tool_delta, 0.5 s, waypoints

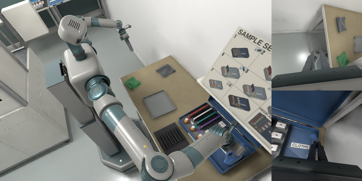R 384 945 292, 57 82 -1, 43 -31 -85, 8. L -214 961 1296, 30 90 -33, 37 -43 -83, 23. Base. Camera 1078, -14 77 63, 98 18 0

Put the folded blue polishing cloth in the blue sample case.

R490427517500500500496 L500500500500500500500
